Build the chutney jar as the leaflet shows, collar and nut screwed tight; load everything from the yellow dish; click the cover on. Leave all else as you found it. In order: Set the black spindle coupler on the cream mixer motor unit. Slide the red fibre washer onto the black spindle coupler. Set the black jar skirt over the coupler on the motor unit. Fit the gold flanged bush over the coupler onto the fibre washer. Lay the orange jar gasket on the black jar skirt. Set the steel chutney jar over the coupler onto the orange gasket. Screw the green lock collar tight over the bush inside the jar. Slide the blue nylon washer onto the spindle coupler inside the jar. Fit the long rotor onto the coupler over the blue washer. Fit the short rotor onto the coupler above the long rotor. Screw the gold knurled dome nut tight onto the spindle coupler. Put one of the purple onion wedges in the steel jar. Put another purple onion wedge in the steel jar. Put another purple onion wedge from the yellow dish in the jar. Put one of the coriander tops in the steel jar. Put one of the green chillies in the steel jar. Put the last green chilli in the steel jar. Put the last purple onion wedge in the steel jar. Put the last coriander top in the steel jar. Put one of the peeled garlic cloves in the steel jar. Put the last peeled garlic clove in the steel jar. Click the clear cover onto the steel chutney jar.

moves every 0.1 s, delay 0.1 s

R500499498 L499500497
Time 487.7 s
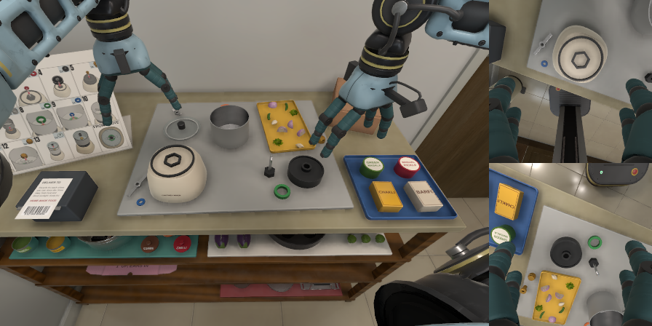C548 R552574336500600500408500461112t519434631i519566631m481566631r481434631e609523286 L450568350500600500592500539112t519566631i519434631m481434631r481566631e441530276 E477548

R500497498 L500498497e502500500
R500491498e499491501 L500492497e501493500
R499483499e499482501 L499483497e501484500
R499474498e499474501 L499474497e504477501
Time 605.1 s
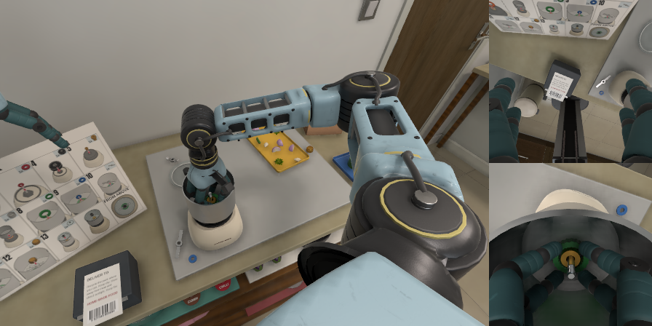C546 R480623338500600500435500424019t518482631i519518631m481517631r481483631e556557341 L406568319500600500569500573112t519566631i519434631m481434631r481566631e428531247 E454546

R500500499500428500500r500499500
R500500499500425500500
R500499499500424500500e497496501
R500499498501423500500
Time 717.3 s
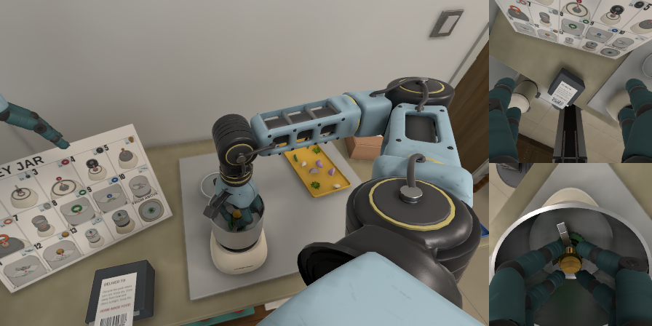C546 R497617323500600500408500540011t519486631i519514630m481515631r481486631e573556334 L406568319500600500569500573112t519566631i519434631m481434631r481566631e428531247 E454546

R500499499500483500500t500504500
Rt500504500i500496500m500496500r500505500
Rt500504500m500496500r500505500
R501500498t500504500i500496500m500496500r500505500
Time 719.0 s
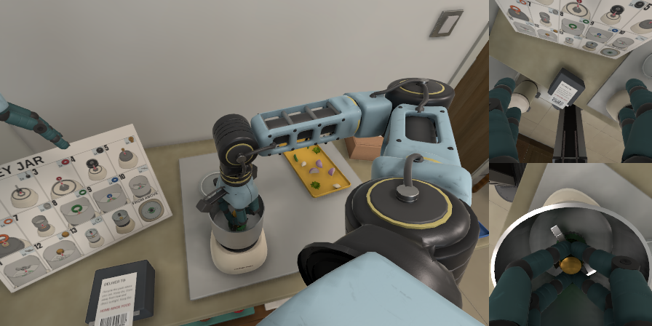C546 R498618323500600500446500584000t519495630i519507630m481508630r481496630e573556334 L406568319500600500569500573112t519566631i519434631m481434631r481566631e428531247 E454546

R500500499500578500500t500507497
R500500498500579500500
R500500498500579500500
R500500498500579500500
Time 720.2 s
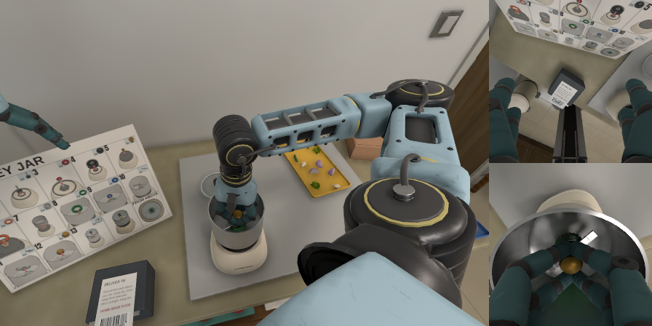C546 R498618323500600500592500462000t519495630i519506630m481508631r481496630e573556334 L406568319500600500569500573112t519566631i519434631m481434631r481566631e428531247 E454546

R500500498500578500500
R500500499500578500500
R500500499500579500500
R500500499500579500500
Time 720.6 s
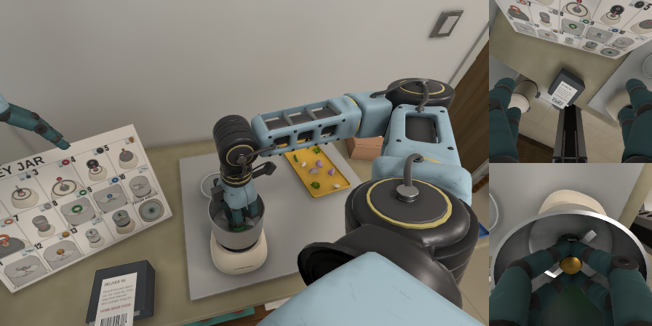C546 R498618323500600500533500406000t519495630i519506630m481508631r481496630e573556334 L406568319500600500569500573112t519566631i519434631m481434631r481566631e428531247 E454546

R500500498500577500500
R500500498500574500500
R500500498500563500500
R500500499500549500500
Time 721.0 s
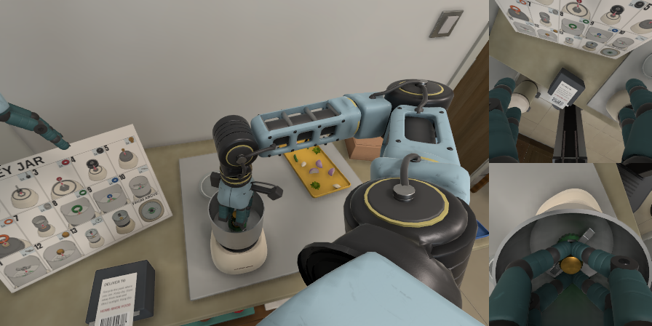C546 R498618323500600500453500412000t519495630i519506630m481508631r481496630e573557334 L406568319500600500569500573112t519566631i519434631m481434631r481566631e428531247 E454546

R500499499500532500500
Rt499506498i500493497m500490496r500509496
Rt499505498i500495497m500492496r500507496
Ri500494497
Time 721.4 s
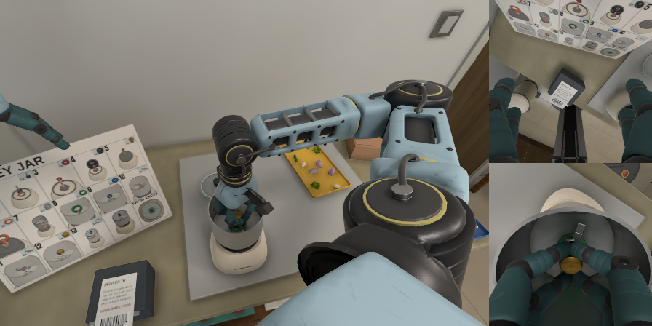C546 R498618323500600500426500433000t519495630i519506630m481508631r481496630e573557334 L406568319500600500569500573112t519566631i519434631m481434631r481566631e428531247 E454546

Rt500505498
hold
Rr500507497
Rt500502499i500496499m500494498r500504498
Rt500497500i500502500m500500499r500497500
Rt499492501i500506501m500505501r500491501
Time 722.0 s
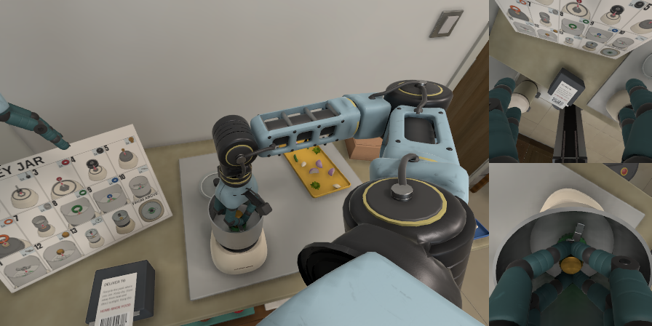C546 R497618323500600500425500434000t519494630i519507630m481508631r481496630e573557334 L406568319500600500569500573112t519566631i519434631m481434631r481566631e428531247 E454546

Rt499492501i500507501m500506501r500491501
Ri500507502r500491501
Rt500498500i500505501m500503500
Ri500502500r500498500
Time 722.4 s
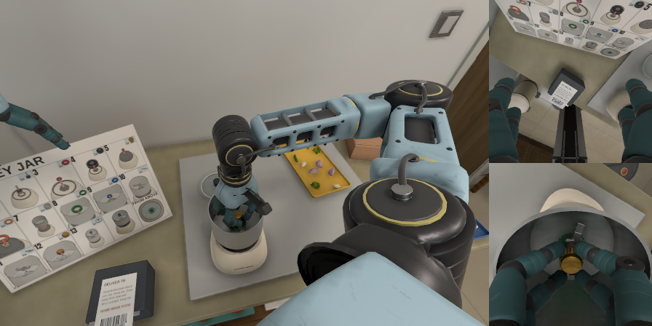C546 R497618323500600500425500434011t518486631i519513631m481513631r481486631e573557334 L406568319500600500569500573112t519566631i519434631m481434631r481566631e428531247 E454546

hold
R500500498500492500500i500499500r500501500
R500500498500481500500
R500500498500464500500
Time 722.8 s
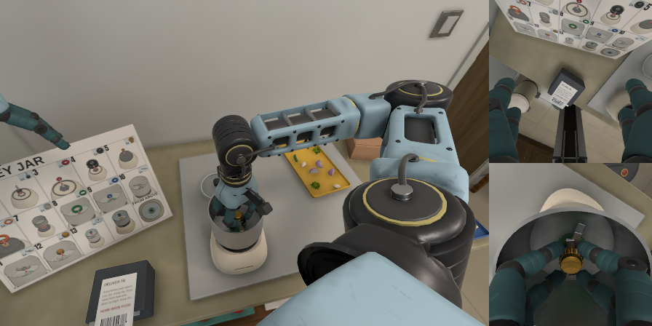C546 R497618323500600500430500429012t518486631i519514631m481514631r481485631e573557334 L406568319500600500569500573112t519566631i519434631m481434631r481566631e428531247 E454546

R500499499500448500500e500498501
R500499499500435500500
R501499499500427500500
R501499498500424500500
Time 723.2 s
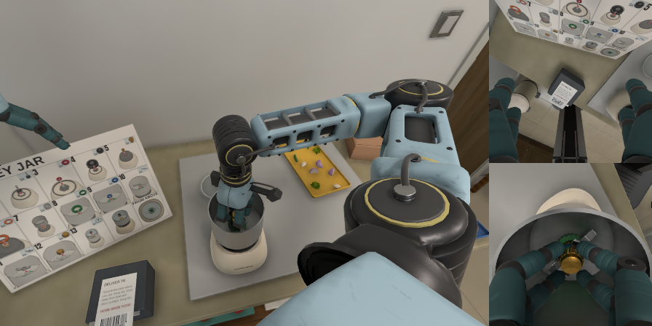C546 R497618323500600500484500401012t518486631i519514631m481514631r481486631e573557334 L406568319500600500569500573112t519566631i519434631m481434631r481566631e428531247 E454546

R500499498500422500500
R500499498501422500500
R500499498501422500500
R500499498501422500500
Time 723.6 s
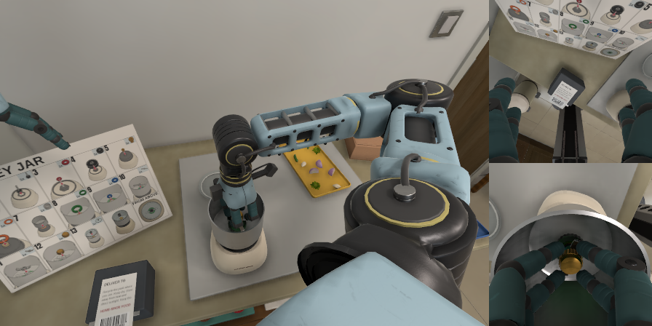C546 R498618323500600500563500422012t518486631i519514631m481514631r481486631e573557334 L406568319500600500569500573112t519566631i519434631m481434631r481566631e428531247 E454546

R500499499500421500500
R500499499500421500500e499498501
R500499499500421500500
R500499498500422500500
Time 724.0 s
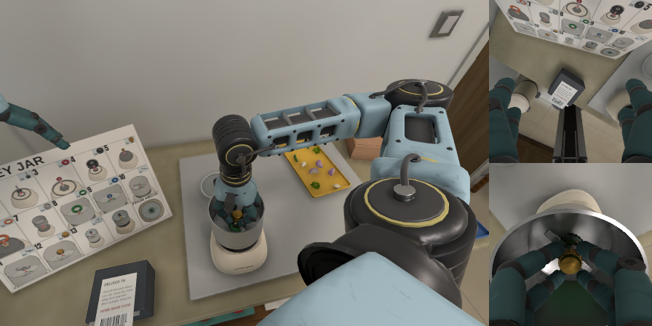C546 R497618323500600500600500496012t518486631i519514631m481514631r481486631e573556334 L406568319500600500569500573112t519566631i519434631m481434631r481566631e428531247 E454546

R501500498500422500500
R501500498500422500500
R500499499500422500500
R500499499500421500500
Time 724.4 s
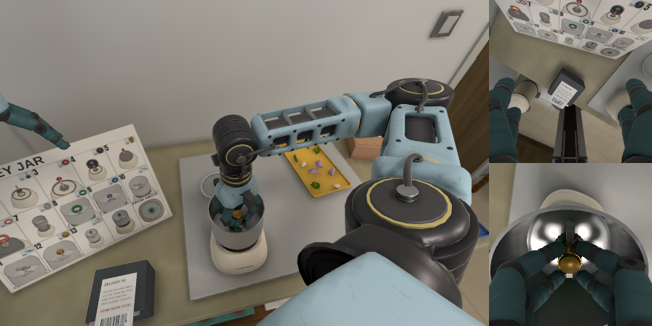C546 R498618323500600500569500572012t518486631i519514631m481514631r481486631e573556334 L406568319500600500569500573112t519566631i519434631m481434631r481566631e428531247 E454546

R500499499500421500500
R500499498500421500500
R500499498500422500500e500496502
R500499498500422500500
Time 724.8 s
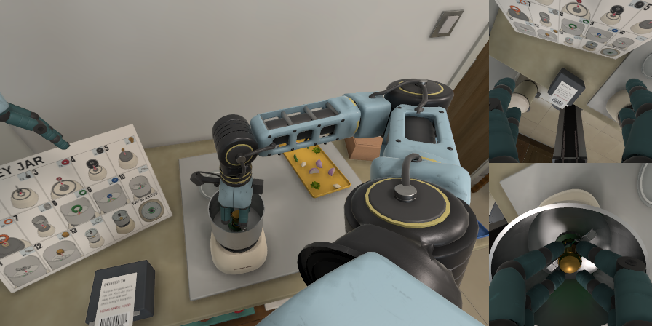C546 R498618323500600500492500600012t518486631i519514631m481514631r481486631e573556334 L406568319500600500569500573112t519566631i519434631m481434631r481566631e428531247 E454546

R500499499500422500500
R500499499500423500500
R500499499500426500500
R500500499500437500500
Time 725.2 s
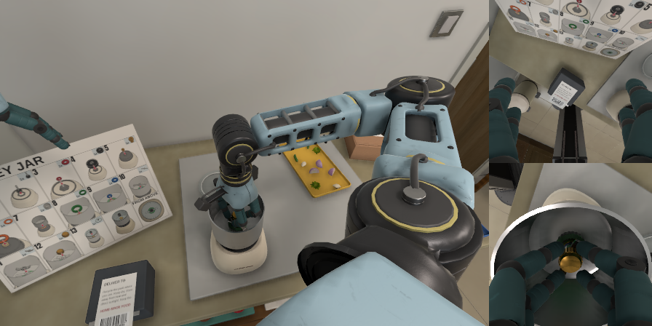C546 R498618323500600500421500561012t518486631i519514631m481514631r481486631e573556334 L406568319500600500569500573112t519566631i519434631m481434631r481566631e428531247 E454546

R500500498500451500500t500504500i500496500m500497500r500504500
R500499498500469500500t500505500i500494500m500495500r500505500
R500499498500483500500t500505500r500505500
Rt500505500i500494500m500495500r500505500
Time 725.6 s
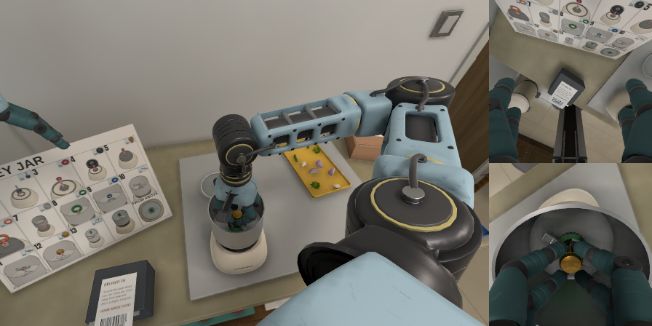C546 R498618323500600500403500523003t518490631i519510631m481511631r481490631e573556334 L406568319500600500569500573112t519566631i519434631m481434631r481566631e428531247 E454546

Rt500505500i500494500m500495500r500505500
Rt500501499i500497499m500499499r500502499
Rt500503498i500494496m500494497r500506497
Rt500505497i500491495m500491496r500509496
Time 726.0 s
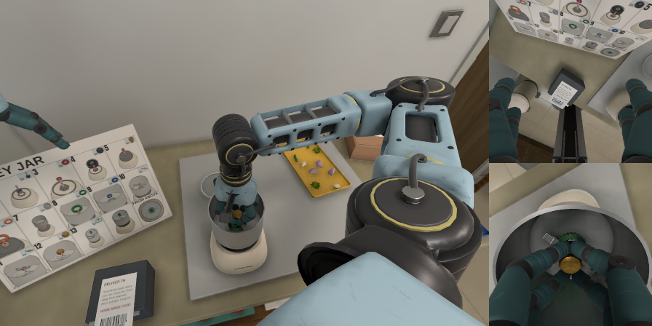C546 R498618323500600500402500520000t518493631i519507631m481509631r481492631e573556334 L406568319500600500569500573112t519566631i519434631m481434631r481566631e428531247 E454546

R500500499500501500500r500509496
R500499499500508500500t500505498i500492496m500493497
R500500498500519500500
R500500498500537500500
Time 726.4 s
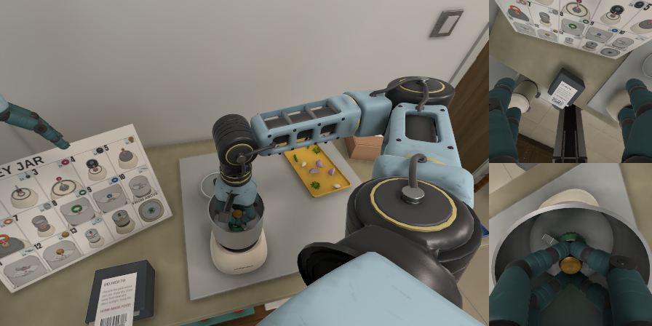C546 R497618323500600500404500527000t519494630i519506630m481506630r481494630e573556334 L406568319500600500569500573112t519566631i519434631m481434631r481566631e428531247 E454546

R500500498500553500500
R500499499500566500500t500505498i500491496m500493497r500508496
R500499499501573500500t500506497i500490495m500492496r500508496
R500499499501577500500t500506497i500491496m500492496r500507496
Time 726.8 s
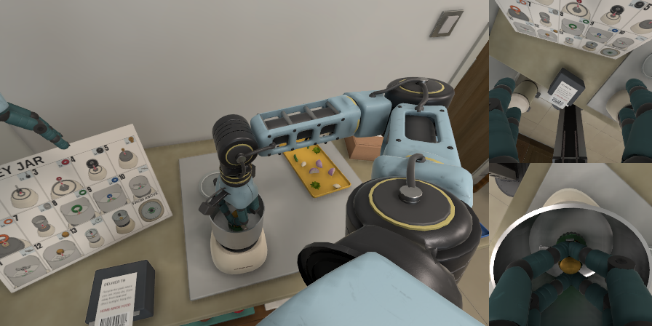C546 R497618323500600500438500579000t519495630i519502629m481505629r481497629e573556334 L406568319500600500569500573112t519566631i519434631m481434631r481566631e428531247 E454546

R501499498500578500500r500508496
R501499498500579500500m500491496
R501499498500579500500
R500500498500579500500
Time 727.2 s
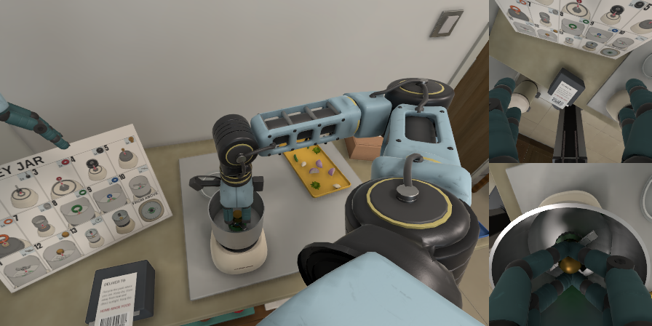C546 R498618323500600500518500598000t519495630i519502629m481505630r481497629e573556334 L406568319500600500569500573112t519566631i519434631m481434631r481566631e428531247 E454546

R500500499500579500500e499499501
R500499499500579500500
R500499499501579500500
R500499498501579500500
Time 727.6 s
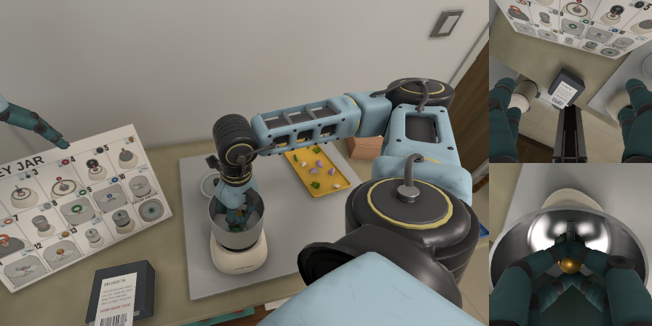C546 R498618323500600500586500551000t519494630i519502629m481506630r481498629e573556334 L406568319500600500569500573112t519566631i519434631m481434631r481566631e428531247 E454546

R500500498500579500500
R500500498500579500500
R500500499500579500500
R500500499500579500500
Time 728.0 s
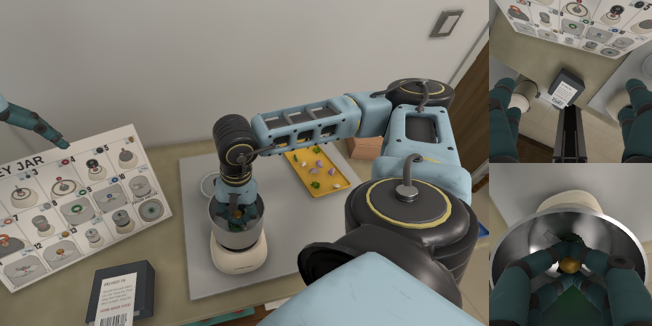C546 R498618323500600500595500470000t519493630i519503630m481506630r481498629e573556334 L406568319500600500569500573112t519566631i519434631m481434631r481566631e428531247 E454546

R500500499500579500500e499499501
R500500499500579500500i500490495
R500500499500579500500
R500500500500578500500m500487494
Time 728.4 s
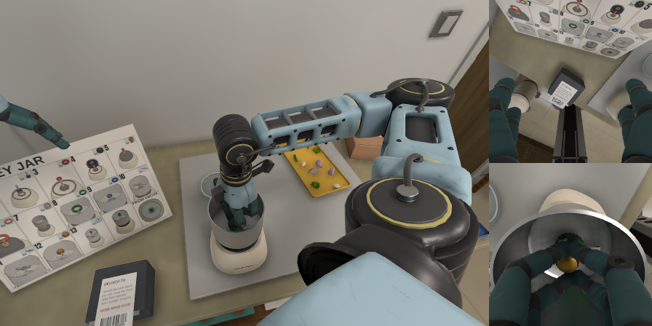C546 R497618323500600500540500408000t519494630i519503630m481509631r481499628e573556335 L406568319500600500569500573112t519566631i519434631m481434631r481566631e428531248 E454546

R500501499500575500500
R501500499500564500500
R501500498500550500500
R500501498500532500500r500505498
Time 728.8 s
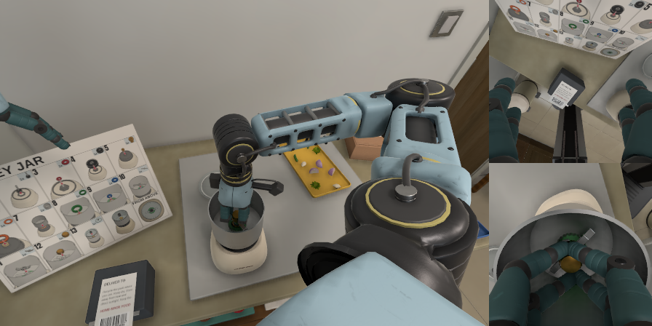C546 R498617323500600500470500405000t519492631i519504630m481510632r481499627e573556334 L406568319500600500569500573112t519566631i519434631m481434631r481566631e428531247 E454546

R500501499
Rt500508497i500492496m500488494r500504498
Ri500491496m500487494r500506498
R500500498500501500500i500492496m500490495r500504498
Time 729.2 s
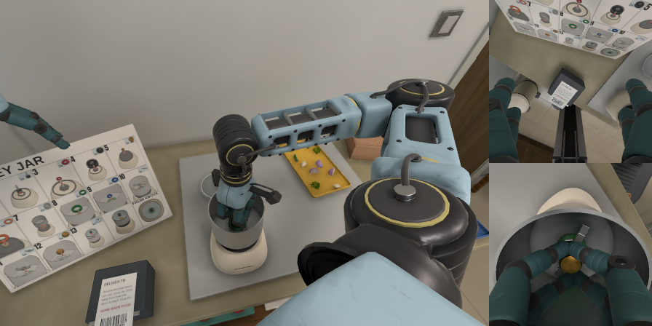C546 R497618323500600500456500410000t519493631i519504630m481507631r481499628e573557334 L406568319500600500569500573112t519566631i519434631m481434631r481566631e428531247 E454546

Rt500506498i500494497m500492497r500502500
Ri500493497r500502499
R500500499500501500500
R501500499500509500500t500507497i500492496m500491496r500504498
R501500499500521500500t500508497i500490496m500490495r500505498
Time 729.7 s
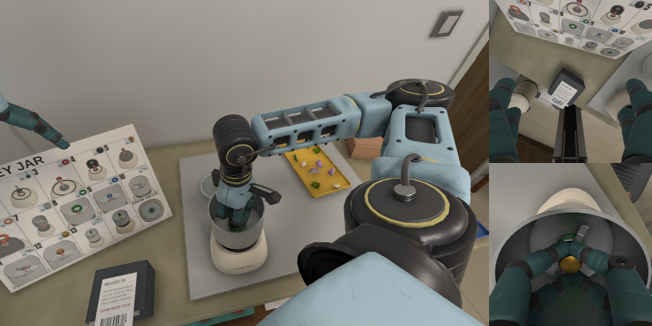C546 R497618323500600500454500411000t519493631i519504630m481507631r481498628e573557334 L406568319500600500569500573112t519566631i519434631m481434631r481566631e428531247 E454546

R501500499500529500500t500509496i500489495m500488494r500507497
R500500499500533500500
R500500499500526500500
hold
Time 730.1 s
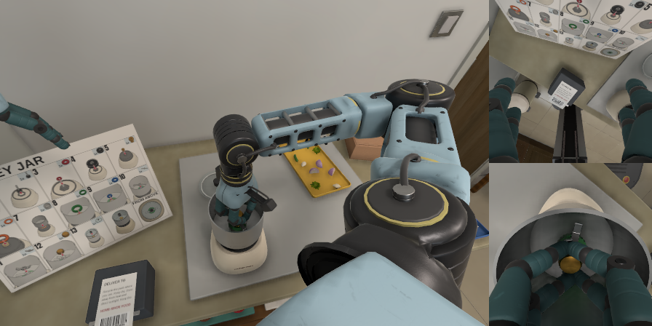C546 R498618323500600500429500430000t519493631i519504630m481509632r481499628e573557334 L406568319500600500569500573112t519566631i519434631m481434631r481566631e428531247 E454546

hold
hold
hold
hold
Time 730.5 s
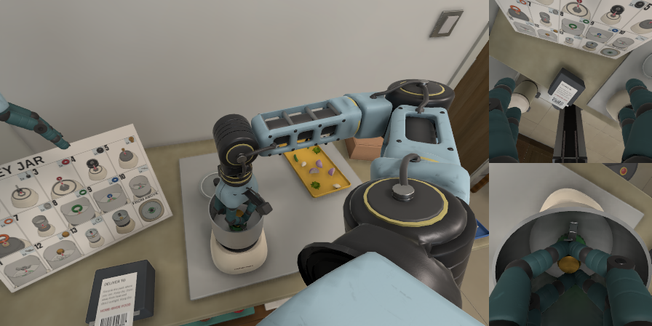C546 R498618323500600500425500434000t519493631i519504630m481509632r481499628e573557334 L406568319500600500569500573112t519566631i519434631m481434631r481566631e428531247 E454546

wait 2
Rt500506497i500493496m500489495r500503499
Rt500500499i500501499m500497497r500495501
Rt500494500i500508500m500503499r500488503
Rt500493500i500509501m500504499r500487503
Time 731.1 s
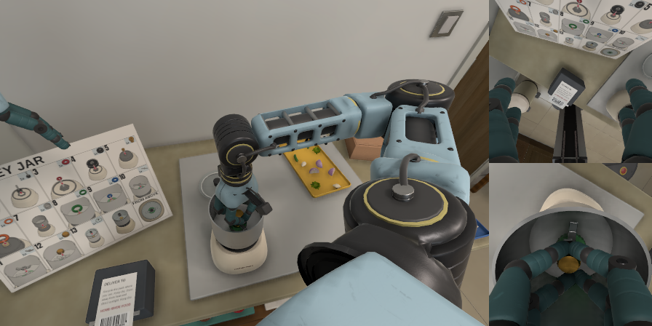C546 R498618323500600500425500434000t519491631i519507630m481511631r481497628e573557334 L406568319500600500569500573112t519566631i519434631m481434631r481566631e428531247 E454546

Rm500503500r500487504
Rt499496500r500487503
Rt499499500r500496501
hold
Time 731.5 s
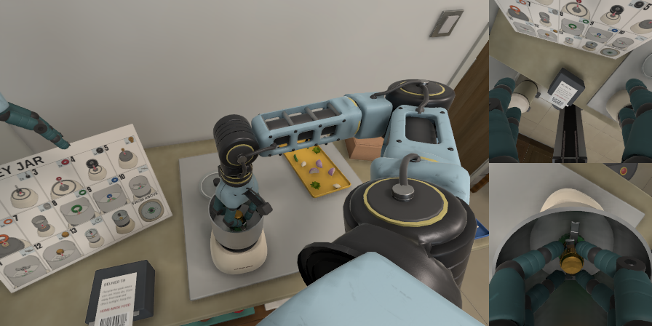C546 R498618323500600500425500434012t518485631i519513631m481513631r481484631e573557334 L406568319500600500569500573112t519566631i519434631m481434631r481566631e428531247 E454546

Rt500501500r500502500
hold
hold
hold
R501489498t500491500i500509500m500510500r500491500
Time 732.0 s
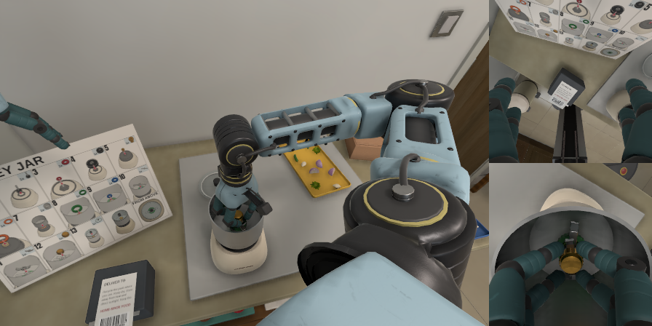C546 R498618323500600500425500434011t518486631i519514631m481513631r481486631e573557334 L406568319500600500569500573112t519566631i519434631m481434631r481566631e428531247 E454546

R502478500500499499500
R509463507501496498500
R518454517501491496500
R531458531502484493500m500501500
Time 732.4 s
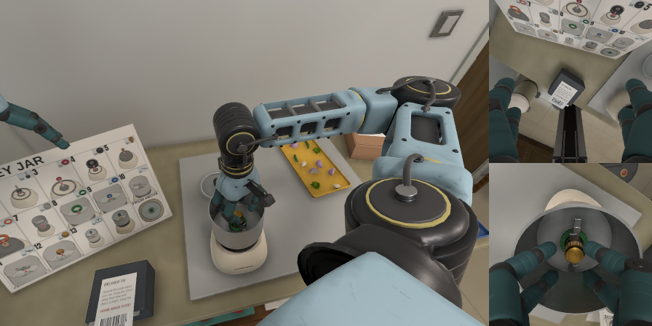C546 R500609325501600501427501431029t518477631i519522631m481523631r481477631e575554333 L406568319500600500569500573112t519566631i519434631m481434631r481566631e428531247 E454546

R542469542502478490500i500501500
R550488549502475487500
R553505553502473486500
R553520553501473486500
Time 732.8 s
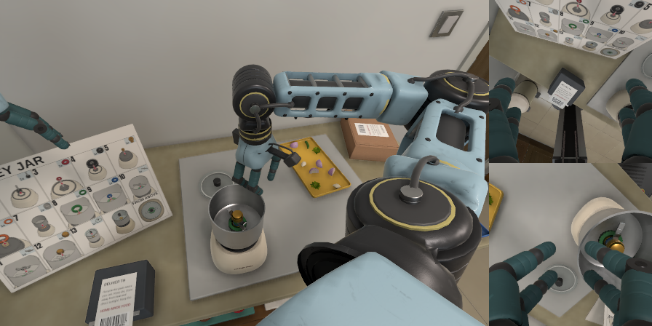C546 R513603339511599504447510416030t518477631i519523631m481523631r481477631e583550327 L406568319500600500569500573112t519566631i519434631m481434631r481566631e428531247 E454546

R553529552500473486500e515498487
R553534552499474486500e511500491
R553537551499474485500e507502495
R553538552499474485500e503503498
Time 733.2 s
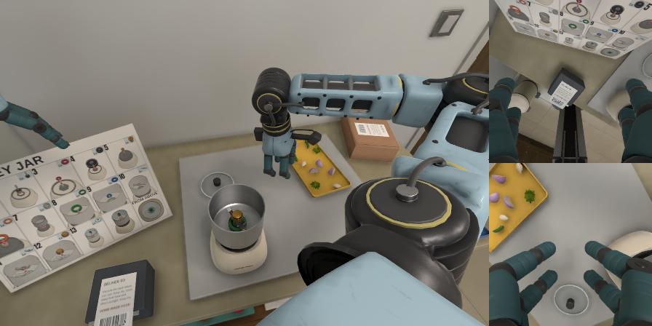C546 R529612356524597507474514404030t518477631i519523631m481523631r481477631e587550323 L406568319500600500569500572112t519566631i519434631m481434631r481566631e428531247 E454546

R553538551498474485500
R553538551497475485500
R553538551496475484500
R553538551495475484500
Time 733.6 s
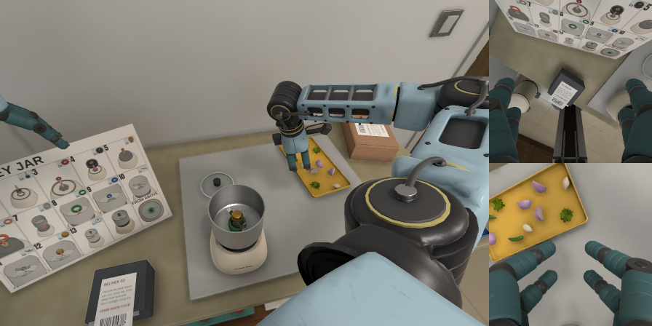C546 R546624373536593512502512401030t518477631i519523631m481523631r481477631e586551324 L406568319500600500569500573112t519566631i519434631m481434631r481566631e428531247 E454546

R552538550495476484500
R547536545495478486500
R540533538496481488500
R529528526497486491500
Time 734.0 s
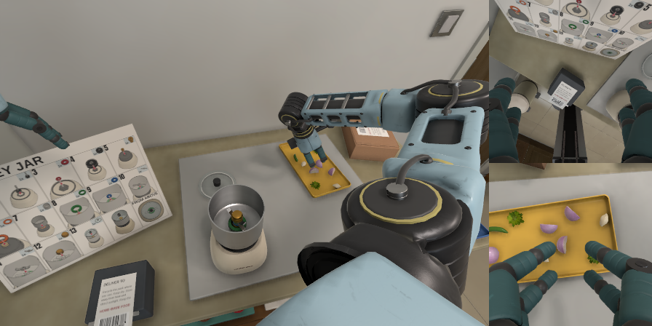C546 R560636388546588515526503404030t518477631i519523631m481523631r481477631e582554328 L406568319500600500569500573112t519566631i519434631m481434631r481566631e428531247 E454546

R518524516
R509516507500495497500
hold
hold
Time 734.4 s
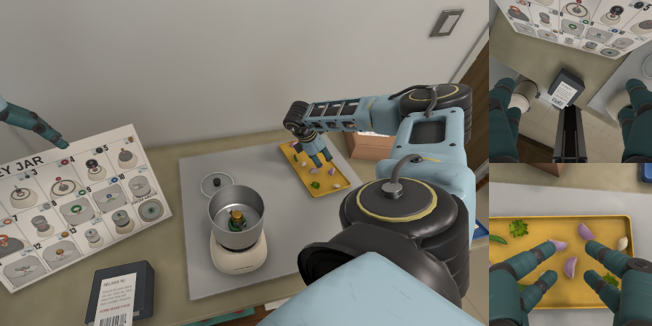C546 R565642392549586517534500406030t518477631i519523631m481523631r481477631e579557330 L406568319500600500569500573112t519566631i519434631m481434631r481566631e428531247 E454546

hold
hold
R502504499499505504500
R505508499498511508500
R508513499497517513500
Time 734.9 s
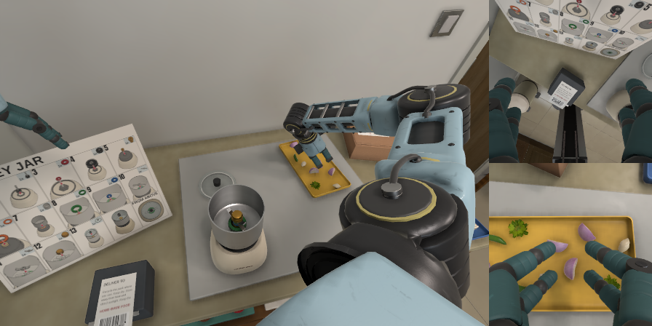C546 R565643392548586516532500405030t518477631i519523631m481523631r481477631e579557330 L406568319500600500569500573112t519566631i519434631m481434631r481566631e428531247 E454546

R509516498497519516500
R508518498497516514500
R505518498
R502517499499505505500
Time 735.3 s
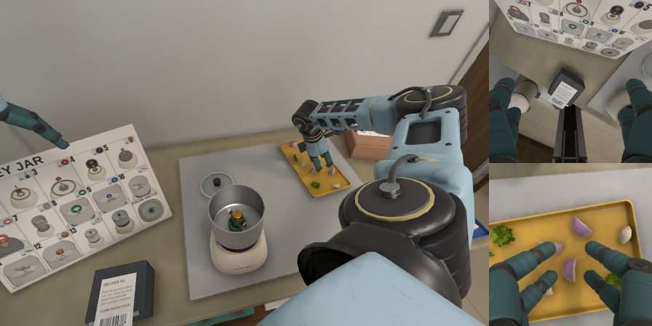C546 R567648392536593505514500401030t518477631i519523631m481523631r481477631e578558330 L406568319500600500569500573112t519566631i519434631m481434631r481566631e428531247 E454546

R500515499500502502500
R500511498
Rt500504500i500495500m500495500r500506500
hold
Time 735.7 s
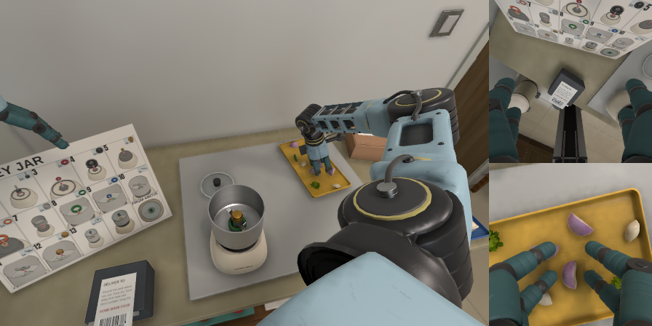C546 R568653392534594503511500401029t518477631i519523631m481523631r481477631e577560331 L406568319500600500569500573112t519566631i519434631m481434631r481566631e428531247 E454546

Rt500504500i500495500m500495500r500506500
Rt500504500i500495500m500495500r500506500
Rt500504500i500495500m500495500r500506500
Rt500504500i500495500m500495500r500506500
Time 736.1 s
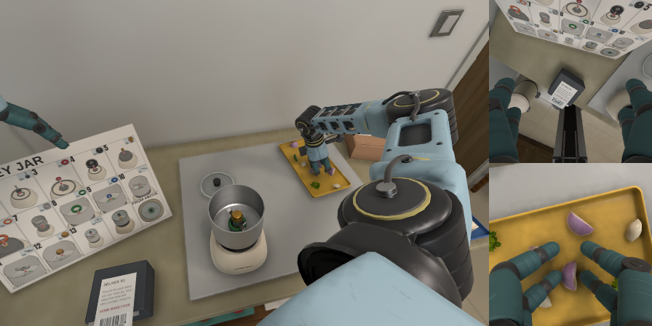C546 R568654392534594504511500401018t518483631i519517631m481517631r481484631e577560331 L406568319500600500569500573112t519566631i519434631m481434631r481566631e428531247 E454546

Rt500504500i500495500m500495500r500506500
Rt500504500i500495500m500501500r500501499
Rt500504500i500495500m500501500r500500499
Rt500504500i500495500
